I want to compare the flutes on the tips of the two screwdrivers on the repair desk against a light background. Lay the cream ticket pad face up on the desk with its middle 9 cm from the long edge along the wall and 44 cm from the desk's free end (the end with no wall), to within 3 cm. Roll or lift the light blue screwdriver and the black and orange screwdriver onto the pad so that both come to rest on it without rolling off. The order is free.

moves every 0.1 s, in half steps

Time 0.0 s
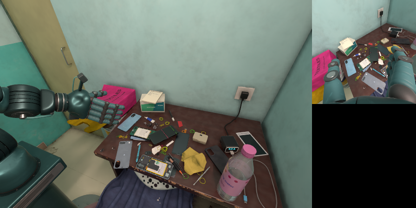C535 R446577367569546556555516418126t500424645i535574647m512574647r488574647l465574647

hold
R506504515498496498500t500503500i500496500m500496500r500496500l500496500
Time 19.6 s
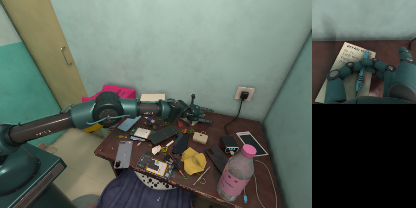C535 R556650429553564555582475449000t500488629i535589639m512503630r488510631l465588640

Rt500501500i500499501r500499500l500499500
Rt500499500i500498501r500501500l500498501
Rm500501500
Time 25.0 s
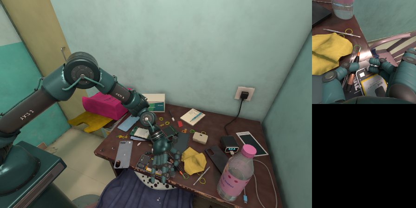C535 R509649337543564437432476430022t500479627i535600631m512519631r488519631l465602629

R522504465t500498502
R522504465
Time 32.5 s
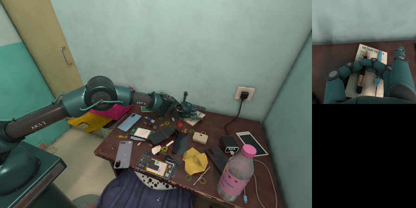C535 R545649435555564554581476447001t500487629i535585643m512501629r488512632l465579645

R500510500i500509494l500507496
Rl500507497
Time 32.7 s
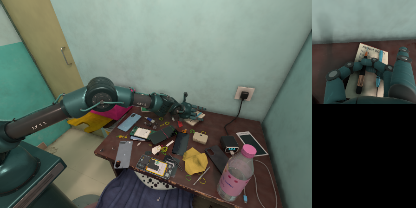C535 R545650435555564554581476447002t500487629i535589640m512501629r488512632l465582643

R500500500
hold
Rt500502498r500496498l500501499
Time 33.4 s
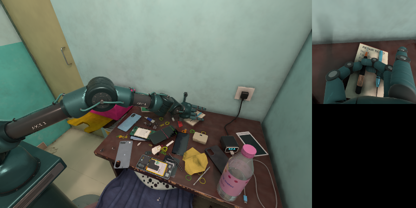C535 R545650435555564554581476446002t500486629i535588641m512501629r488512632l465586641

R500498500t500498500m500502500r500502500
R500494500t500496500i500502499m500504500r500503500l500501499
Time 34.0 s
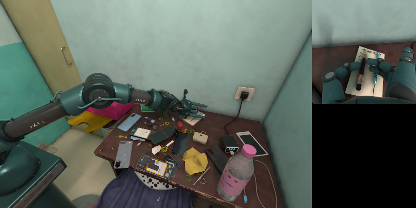C535 R545643434555564554581477446022t500478629i535597635m512517630r488521631l465596635

R470434469511510505500t500488501m500513500r500511500
R452438455517514508500t500487504i500504497m500513502r500511504l500504497
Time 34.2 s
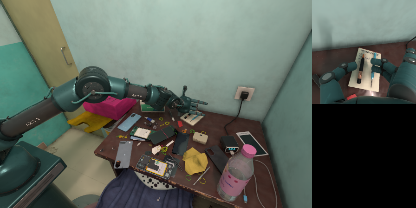C535 R542635431556563554579480442036t500472629i535600631m512525630r488528631l465598633

R448448452517516508500t500487509m500512507r500508507l500504496
R448454454517516508500t500488512m500512511r500510512
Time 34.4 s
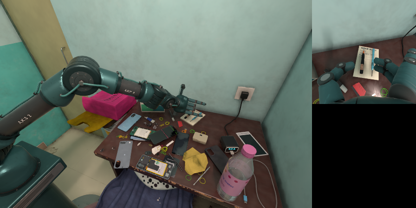C535 R538630427557561555577485438046t500468630i535602630m512531632r488533633l465599632

R453462459515514508500t500489512i500501499m500509512r500510512l500504496
R461466462515512508500t500494508m500506508l500504496
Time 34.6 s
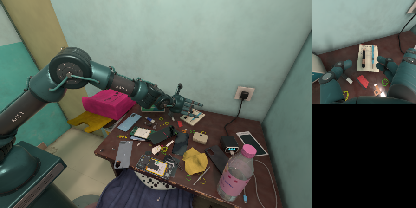C535 R531625421559559555572492431064t500459639i535601631m512540641r488541643l465599632

R468472470513510507500t500498503r500502502l500504496
R473478477509508505500t500500501
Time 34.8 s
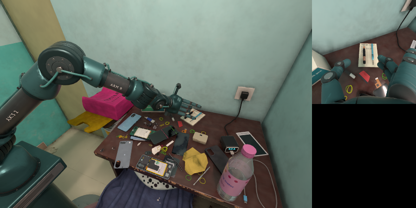C535 R527621418560557556569498428071t500454644i535601631m512543645r488544646l465599632

R484488486504504503500
R495496495t500501499
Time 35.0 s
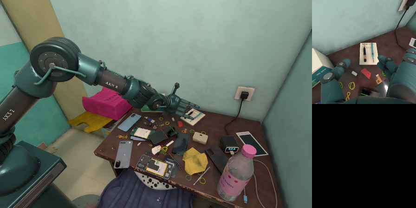C535 R525620416560557556568500427071t500454644i535601631m512543645r488543645l465599633

hold
hold
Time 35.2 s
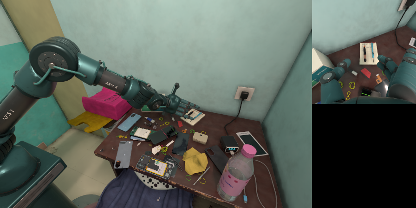C535 R525620416560557556568500427070t500455643i535601631m512543645r488543645l465599633

Rl500504496
hold
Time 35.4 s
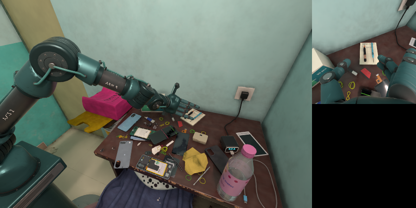C535 R525620416560557556568500427070t500455643i535601631m512543645r488543645l465599633

hold
hold
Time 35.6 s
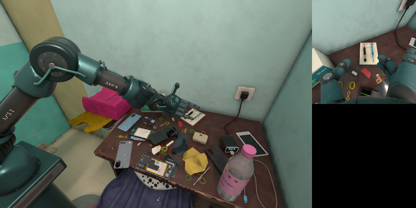C535 R525620416560557556568500427070t500455643i535601631m512543645r488543645l465598633

Rl500504496
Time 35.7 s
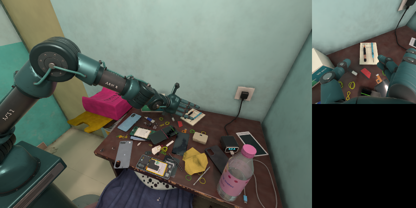C535 R525620416560557556568500427070t500455643i535601631m512543645r488543645l465598633

hold
hold
hold
Rl500504496
hold
hold
hold
Rl500504496
hold
hold
hold
Rl500504496
hold
hold
hold
Rl500504496
hold
hold
hold
Rl500504497
hold
hold
Rl500504496
hold
Rl500504497
Rl500502498
Rl500503497
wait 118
done
